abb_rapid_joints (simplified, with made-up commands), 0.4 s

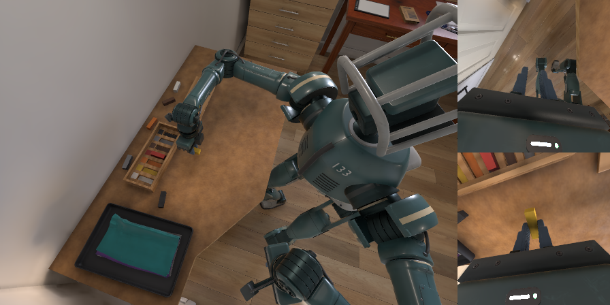R joints 86 53 -80 104 -91 98 -89, 454 -247 81, -2 -1 -100, -65 -76 2, 18. L joints 115 58 -94 121 -69 98 -126, 360 223 181, 0 0 -100, -18 -98 0, 24. Torso joints 291. Base. Camera 491 174 808, -20 -44 -88, -94 33 5
T_ROB_R: MoveAbsJ [85.8,52.7,-80.3,103.8,-90.5,97.6,-88.6], v10, fine, tool0;
T_ROB_R: g_MoveTo 17.5;
T_ROB_L: MoveAbsJ [115.2,57.9,-94.2,121.3,-69.4,97.8,-125.8], v10, fine, tool0;
T_ROB_L: g_MoveTo 24.4;
Set_torso [291.0];
Set_base [0.0,0.0,0.0];

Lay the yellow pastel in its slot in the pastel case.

T_ROB_R: MoveAbsJ [86.8,41.1,-80.8,83.5,-93.3,97.2,-98.9], v300, fine, tool0;
T_ROB_R: g_MoveTo 15.6;
Set_base [0.2,0.2,0.0];
